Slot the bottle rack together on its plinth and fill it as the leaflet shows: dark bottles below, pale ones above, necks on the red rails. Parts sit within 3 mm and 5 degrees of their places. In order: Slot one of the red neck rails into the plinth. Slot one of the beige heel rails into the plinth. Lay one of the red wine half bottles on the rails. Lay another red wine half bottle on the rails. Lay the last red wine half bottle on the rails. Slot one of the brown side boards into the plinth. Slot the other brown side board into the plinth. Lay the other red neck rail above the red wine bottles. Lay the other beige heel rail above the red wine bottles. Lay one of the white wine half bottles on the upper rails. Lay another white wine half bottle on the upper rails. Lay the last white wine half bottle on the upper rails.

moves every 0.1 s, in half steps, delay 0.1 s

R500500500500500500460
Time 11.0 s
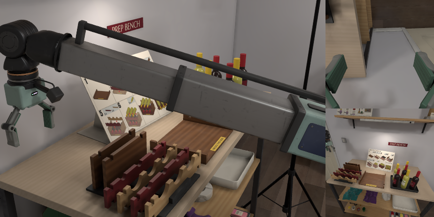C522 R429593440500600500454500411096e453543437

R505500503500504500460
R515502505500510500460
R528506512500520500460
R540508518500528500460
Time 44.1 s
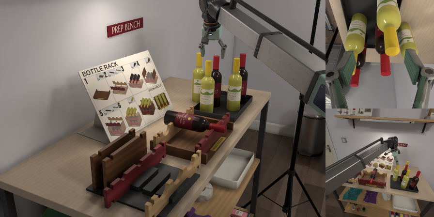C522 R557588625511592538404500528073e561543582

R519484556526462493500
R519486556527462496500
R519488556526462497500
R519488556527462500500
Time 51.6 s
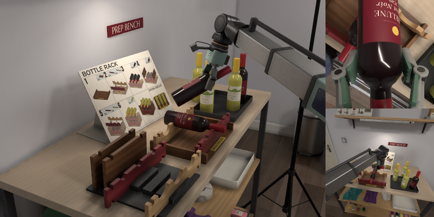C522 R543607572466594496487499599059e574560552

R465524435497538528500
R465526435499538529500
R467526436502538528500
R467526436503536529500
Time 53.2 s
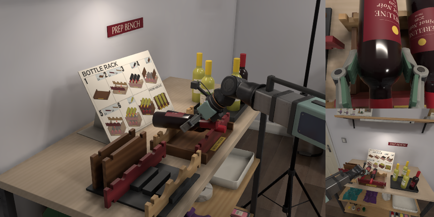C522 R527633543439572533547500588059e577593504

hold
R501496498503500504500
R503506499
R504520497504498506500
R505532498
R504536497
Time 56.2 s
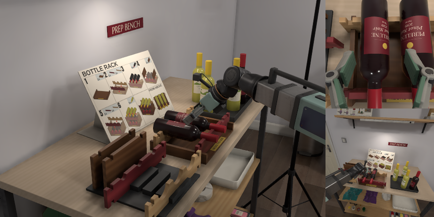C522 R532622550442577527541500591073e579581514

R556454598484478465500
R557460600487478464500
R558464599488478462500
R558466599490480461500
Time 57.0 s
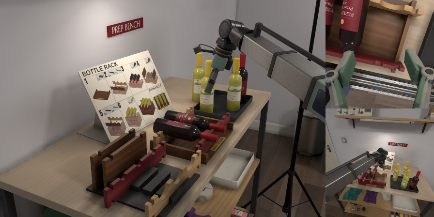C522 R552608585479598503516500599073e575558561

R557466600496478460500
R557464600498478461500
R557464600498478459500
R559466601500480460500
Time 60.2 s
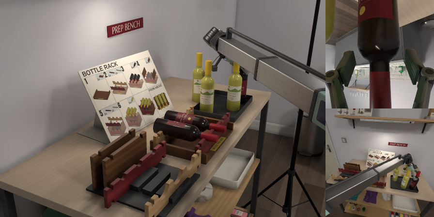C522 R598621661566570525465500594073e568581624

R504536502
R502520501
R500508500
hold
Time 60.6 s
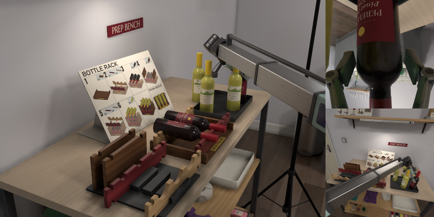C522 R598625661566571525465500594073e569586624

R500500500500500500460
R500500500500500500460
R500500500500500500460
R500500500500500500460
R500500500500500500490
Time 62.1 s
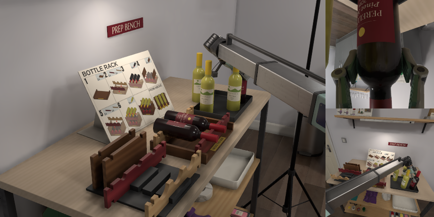C522 R598622662566571525465500594059e569581624

R504386500498506508500
R513372497495510513500
R521364490494512521500
R525364486493514528500
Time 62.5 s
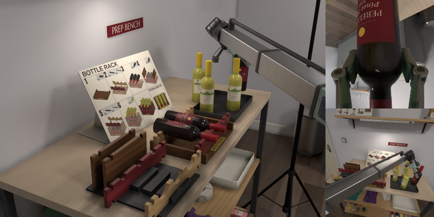C522 R599602661563575521468500595059e572560626

R528366480494516530500
R529368474493518532500
R523372463493520537500
R515380452492520538500
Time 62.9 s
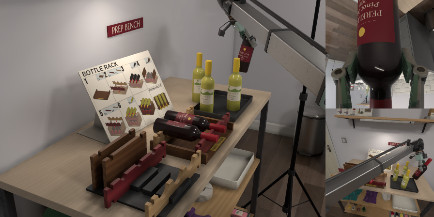C522 R604577657547588510480500598059e584533628

R500402433494520539500
R483430418495518540500
R466466402494518542500
R456496392496518543500
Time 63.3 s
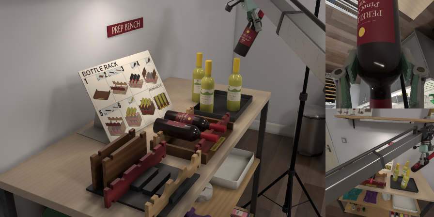C522 R603564644524597503491499600059e595517619

R449526389497518541500
R447546388499518538500
R447560392500518536500
R445568396502518537500
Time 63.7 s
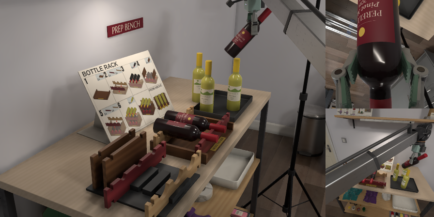C522 R595569627504600500501499600059e599523602

R442572401502518537500
R437574408503518538500
R431578416503520538500
R424580424505520538500
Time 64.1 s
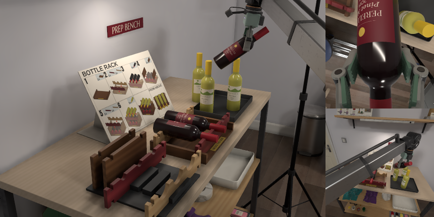C522 R585583610483598503512499599059e600537583

R422580429507522539500
R420580433510522539500
R418580436510522539500
R416582435511522537500
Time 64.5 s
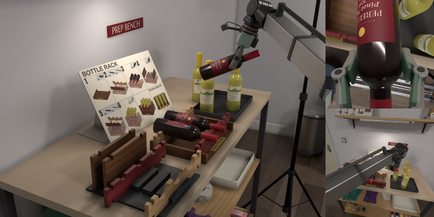C522 R571597598462592511526499597059e599554566

R417584438512522538500
R421586440513522536500
R427586445514520534500
R435586451514518530500
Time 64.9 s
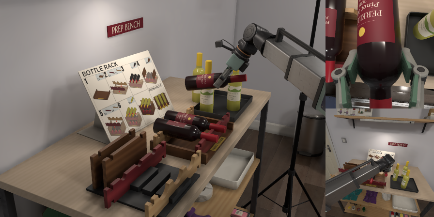C522 R555615586444579524540500592059e595573548

R452582462511514523500
R468576475508510515500
R484564487506506510500
R494550495
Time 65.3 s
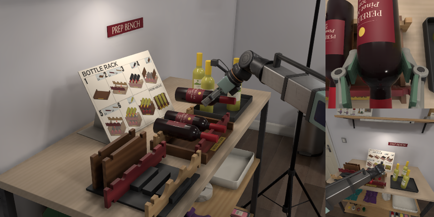C522 R548629581439572532547500588059e592589539

R499528497
hold
hold
hold
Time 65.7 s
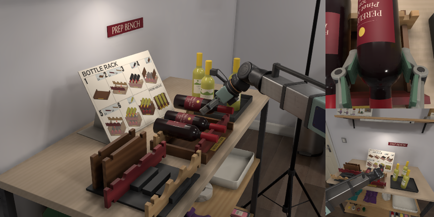C522 R548633580438571533547500588059e592593538

R503512499
R503528499500498504500
R503538499502498505500
R501536498
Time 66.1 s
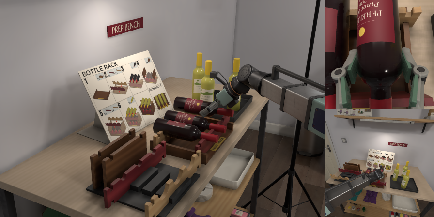C522 R548638581437571533546500589059e593597539

R502530496
R501522498
R503514499
R503510499
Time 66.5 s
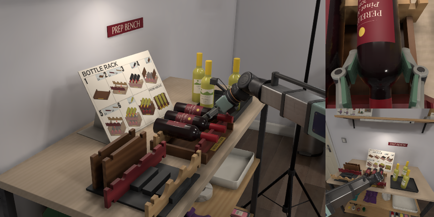C522 R548643580437570533546500589059e593601538

hold
R501500498
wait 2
R500502500498500499514
hold
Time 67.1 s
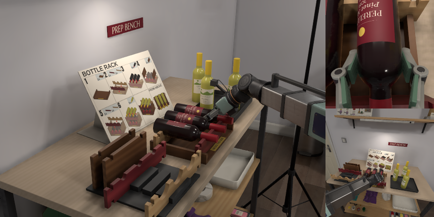C522 R548643580437570533546500589060e593602538

hold
hold
hold
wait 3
R500480500
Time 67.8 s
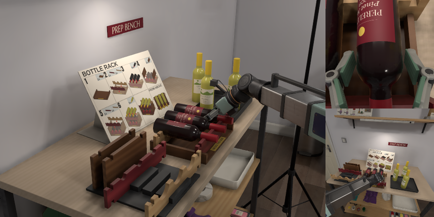C522 R548643580437570532546500589073e593602539

R500458500
R499428497
R494410495501496498500
R475408478499486493500
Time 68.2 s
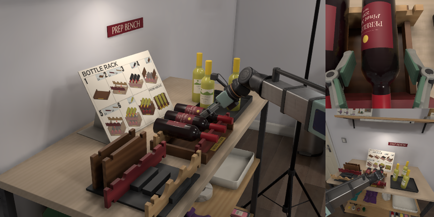C522 R547633580437571532546500589073e593593538

R454420459495474488500
R437442443493466483500
R431460436494462481460
R430474435494460481460
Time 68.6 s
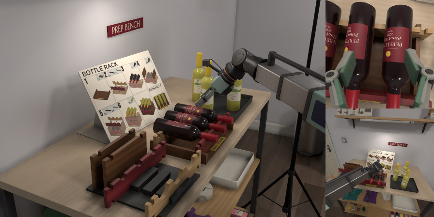C522 R537621570440578517526499596073e584580538

R430480435495458479460
R430484435497458480500
R430486435497458480467
R430486435499460479500
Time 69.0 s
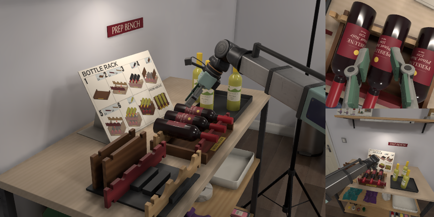C522 R526618560446584503504500600025e569574537

R430486435501460480500
R430488435502460479500
R430486435504458479500
R431486438504458479500
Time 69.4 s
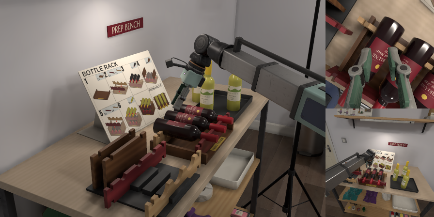C522 R514616548458591492480499598025e552569533

R431486438505460480500
R431488438505460480500
R429488437507460481500
R431488438509460482500
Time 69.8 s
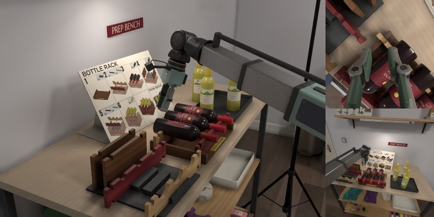C522 R500613536474596487454500589025e534564527

R431486438511460483500
R431486438511458483500
R431488438513458484500
R431490438513460484500
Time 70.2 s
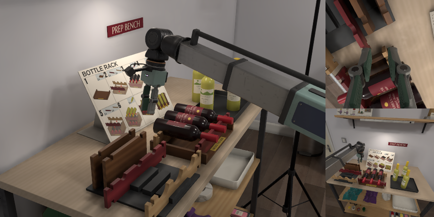C522 R489611527486598489435499576025e516561517

R431492438513460487500
R431498441513462487500
R434506444514462489500
R444522451513468491500
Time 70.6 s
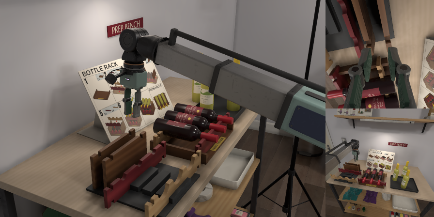C522 R476611515497600496417500556025e500559505

R456536462511474492500
R473544478507484495500
R486544488
R496530496
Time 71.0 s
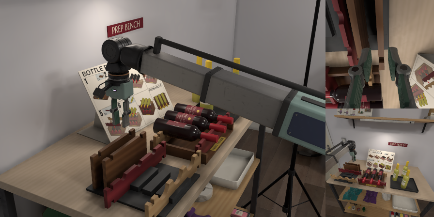C522 R471618511500600500413500548025e492565499

hold
R500504500
hold
hold
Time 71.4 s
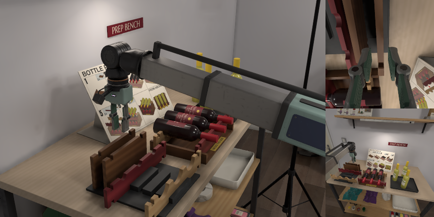C522 R471620511500600500413500548025e492567498

R499522502
R499544502
R499560502
R500562500
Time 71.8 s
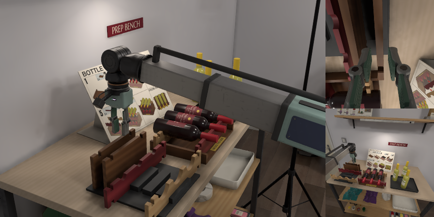C522 R471627511500600500413500548025e492572499

R500550500
R500538500
R500522500
hold
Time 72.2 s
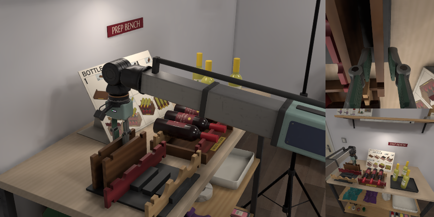C522 R471633511500600500413500548025e492579499

hold
R500500500500500500475
hold
hold
hold
